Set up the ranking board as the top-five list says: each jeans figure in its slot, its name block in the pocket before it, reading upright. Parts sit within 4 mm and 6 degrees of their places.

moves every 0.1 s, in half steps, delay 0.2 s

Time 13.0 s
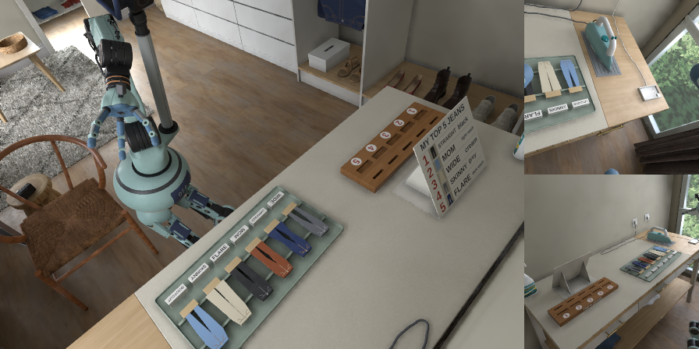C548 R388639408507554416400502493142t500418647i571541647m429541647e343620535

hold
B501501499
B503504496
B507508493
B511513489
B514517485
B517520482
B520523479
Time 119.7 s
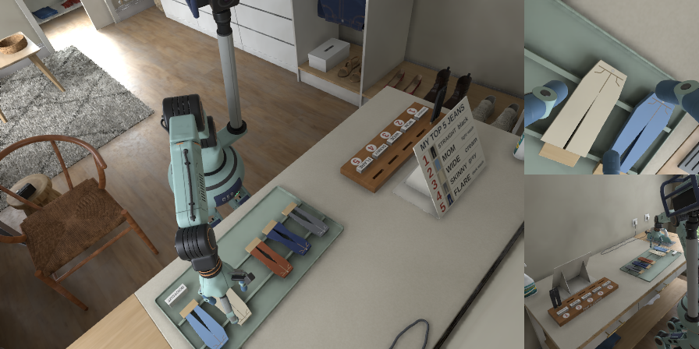C548 R439727339509599487435496424087t500448647i545526647m456526646e423642430

R445524459508502508500
R463518473504504505500
R479514483
R492508492
hold
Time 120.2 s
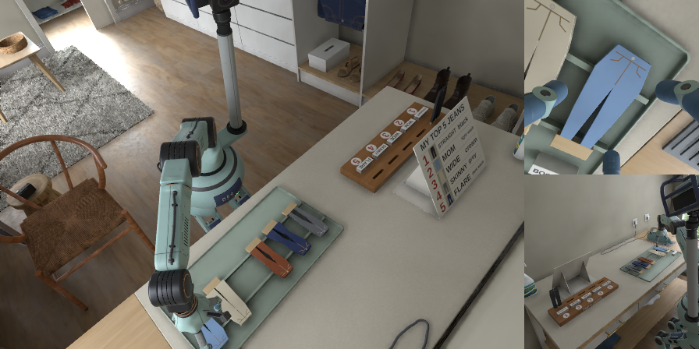C548 R422733327500600500433500426087t500448647i545526647m456526646e417662413

hold
hold
hold
R500510500
R502524501
R503536503
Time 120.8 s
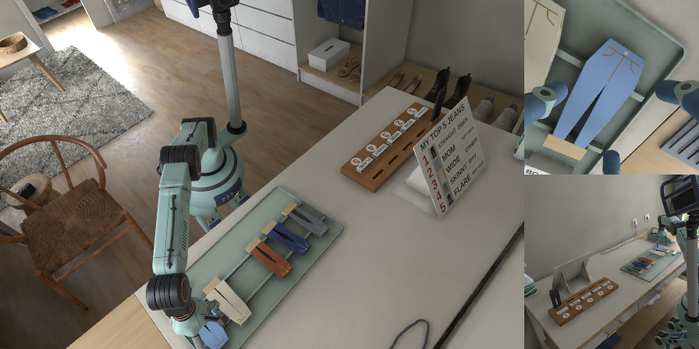C548 R421735326500600500433500426087t500448647i545526647m456526646e417664412

R502542501
R501534502
R500524500
hold
hold
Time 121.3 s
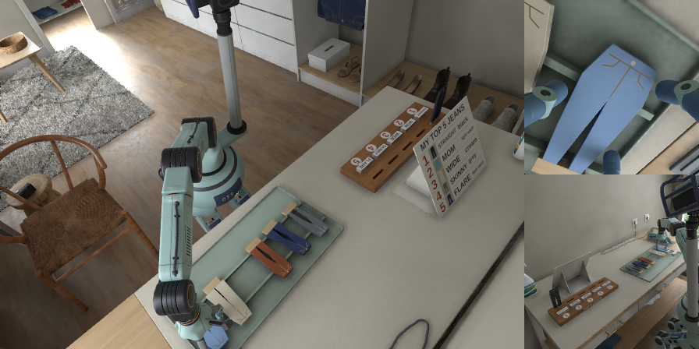C548 R421744326500600500433500426087t500448647i545526647m456526646e417665411

Rt500506500i495497500m506497500
R500500500t500512500i489494500m511494500
Rt500512500
Ri494496500m510494500
Rt500503499i498497499m501498500
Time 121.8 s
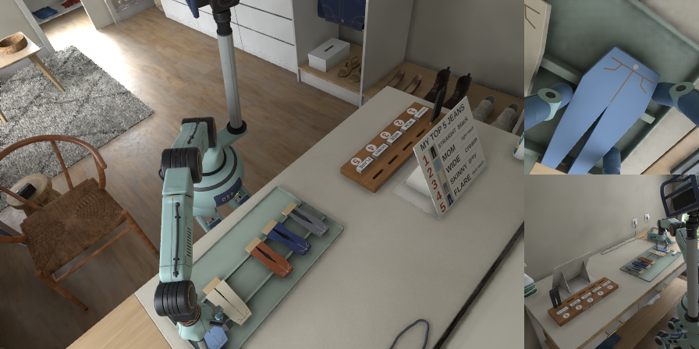C548 R421745326500600500433500426074t500455647i539523647m462523646e417666411

Rt500506498i494493498m503496499
R500500500t500508498i493492498m503495499
R500492500t500510499i492492499m505495499
R500480500i494492499
R500466500t500509499m504495499
R500458500
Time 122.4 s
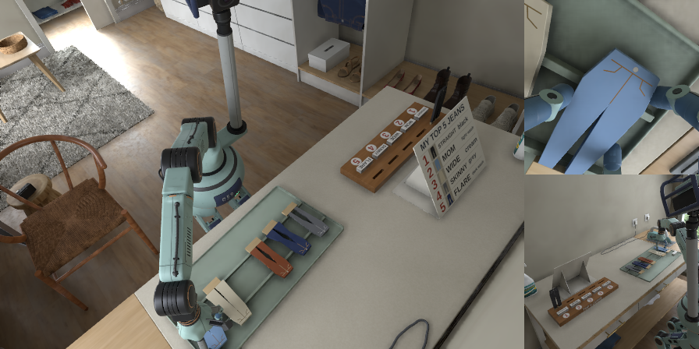C548 R421743326500600500433500426070t500455647i537523646m466521646e417665411

R500460500
R500466500i495491499m502495499
R500480500
hold
hold
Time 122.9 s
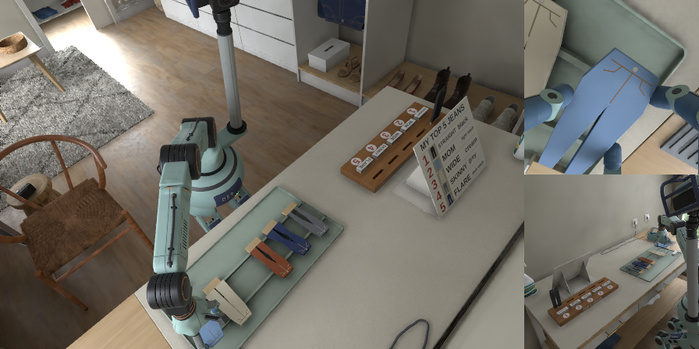C548 R421733326500600500433500426070t500455647i537522646m466521646e417663412

hold
R508494508
R520488519501498498500
R540482539498496494500m501495499
R555478555495496489500
R564474567490498486500
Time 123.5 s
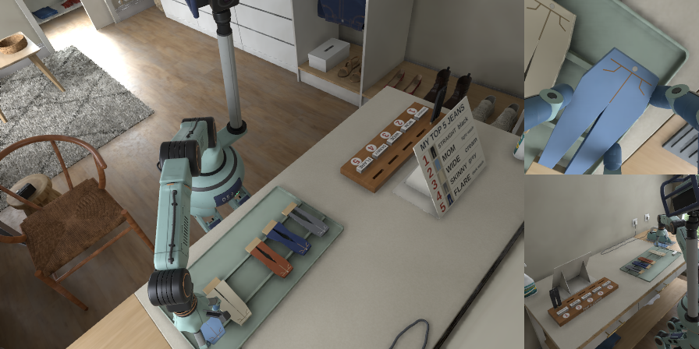C548 R423732328501600500433501426070t500454647i537522647m466521646e418660414

R570474574485500483500
R573474577483500484500
R574476579483498484500m501494500
R576478578483498484500
R573480575484496486500
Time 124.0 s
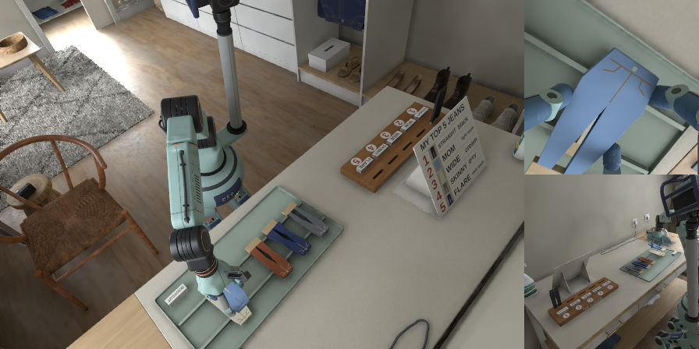C548 R441726346514598489435500424070t500454647i537522647m466520646e423638435

R575480577482496486500
R578478578482496486500
R575478577482494486500
R574480573482492486500
R577480574482492486500
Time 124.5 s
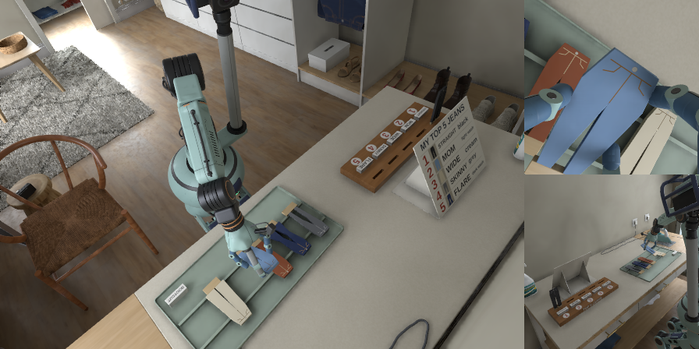C548 R463720367527592472437495423070t500454647i536522647m465520646e425623459

R577480574484490486500
R577482574484490486500
R579482574484490486500
R579482574486488485500
R579482574486488485500
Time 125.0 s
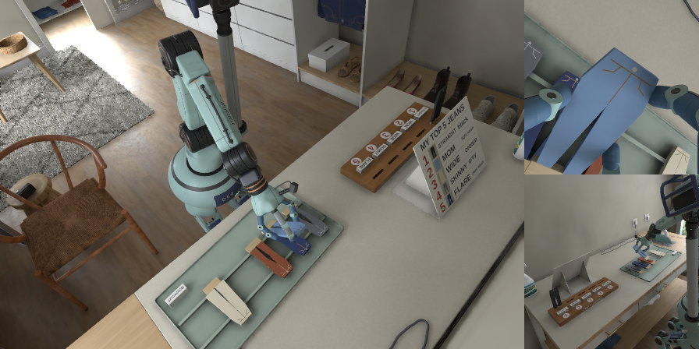C548 R484714387541581459442489419070t500454647i536522647m465520646e421617476

R578480572487488485500
R581480573487488485500
R583480572487488485500
R586480576490488486500
R586480576490488486500
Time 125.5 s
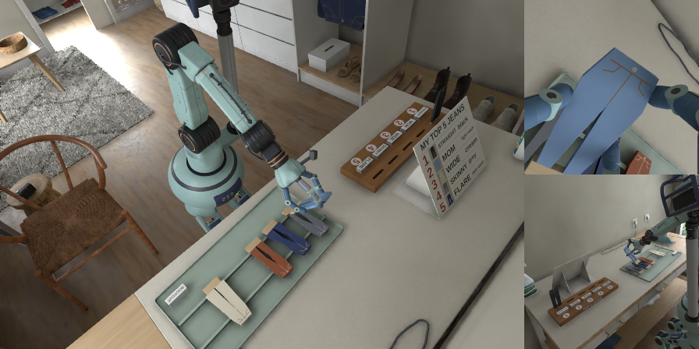C548 R505710407556569453449484415070t500454647i536522647m465520646e418616482

R583480574490490486500
R583482572490490486500
R585484574490490486500
R582486571492492488500
R582486571492494488500
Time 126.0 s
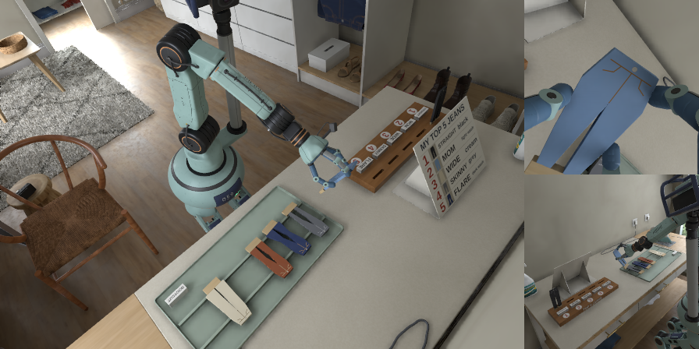C548 R528705427568556453455482413070t500454647i536522647m465520646e422617480

R583488572490496488500
R583490572490496486500
R582492571490498486500
R582492571492500488500
R582494571492500488500
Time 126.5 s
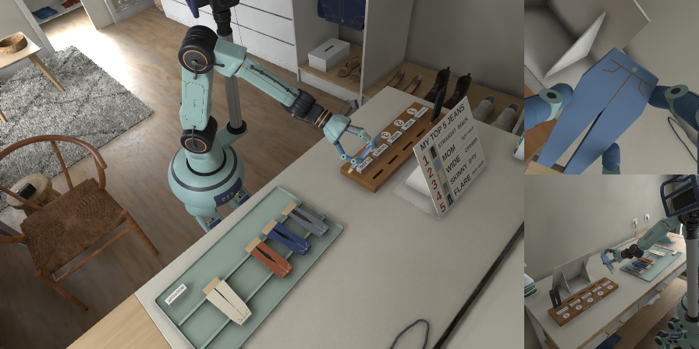C548 R551701446576543452457479412070t500454647i536522647m465520646e436620480

R582496571490502486500
R583500572489506484500
R584504572491508484500
R584508572493508483500
R583510572493512481500
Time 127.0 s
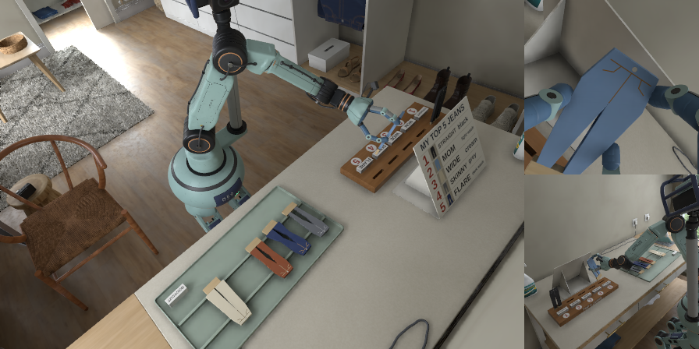C548 R574699466579529446451477416070t500454647i536522647m465520646e456629487

R583516572492516479500
R582522571494516479500
R575530566495518476500
R564536559497518476500
R553542549498512480500
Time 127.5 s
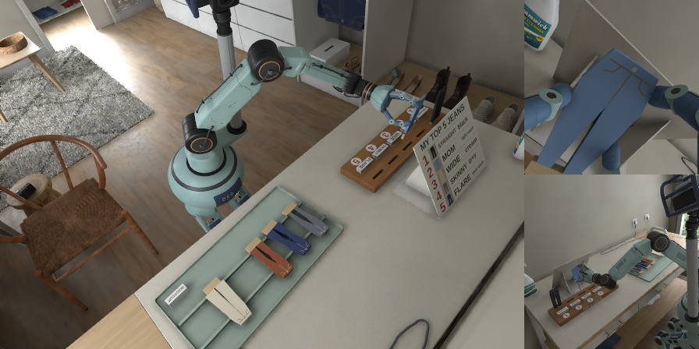C548 R597702485575513435437482424070t500454647i536522647m465520646e480651502

R540540539500508485500
R525530524501504489500
R516522514500500494500
R507510504
hold
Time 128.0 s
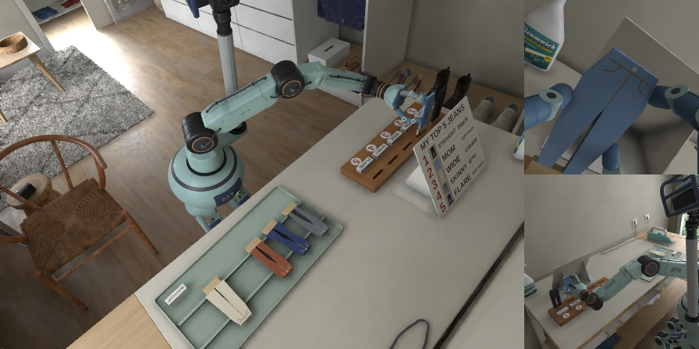C548 R610712497567501426426493433070t500454647i536522647m465520646e493678515

R500500500
hold
hold
R499504502
R499506502499498502500
R501508502
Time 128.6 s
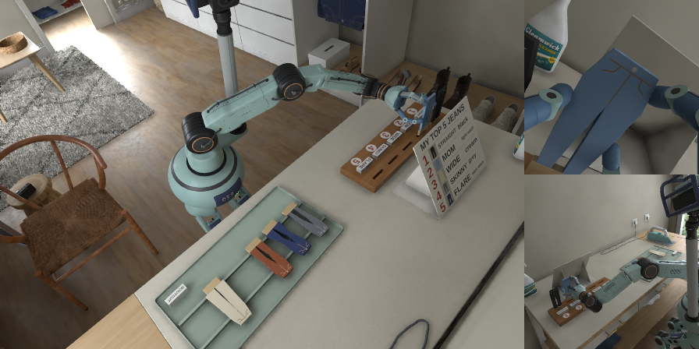C548 R611713498568501427427494432070t500454647i536522647m465520646e493680516

R501508502
R501510502
R500512500
R500510500
R498510501
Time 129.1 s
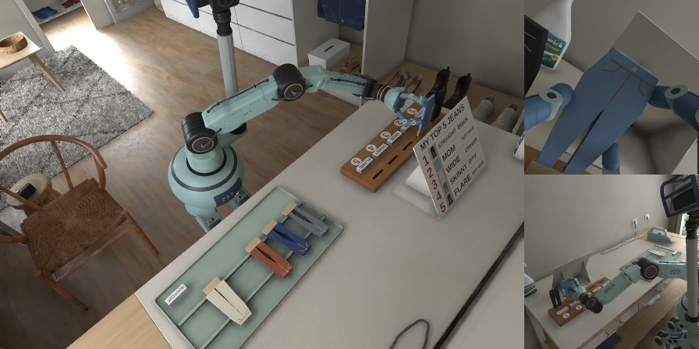C548 R611715498569501427428492431070t500454647i536522647m465520646e493681516

R498510501
R500510500
R500510500
R500510500
hold
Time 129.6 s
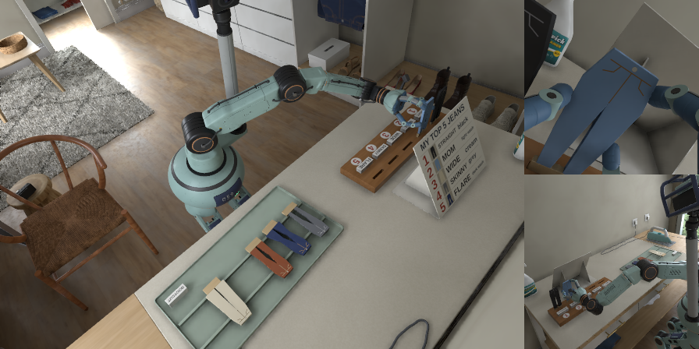C548 R611718499569501427428492432070t500454647i536522647m465520646e494683516

hold
hold
hold
hold
R501502502500510500500t500509499i496493499m500496500
R501502502500518500500t500508499i498494499m499498500
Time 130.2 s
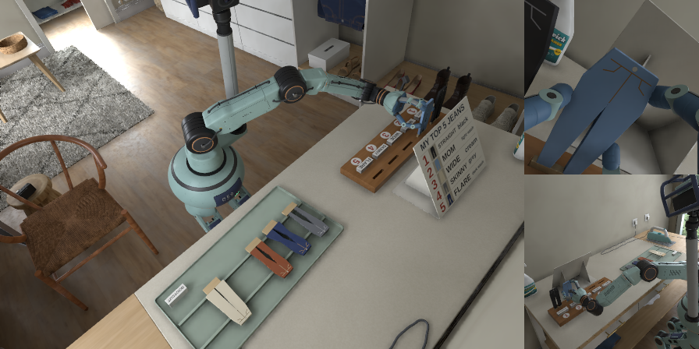C548 R611720499569501427428493432070t500454647i536522647m465520646e494683516

R501502504500512500500t500506499i499495499m499499499
Rt500504500i499497500m499499500
R500500500500502500500t500501500i499498500m500499500
Rt500499500i499500500m500499500
R500500500t500497500i502501500m498501500
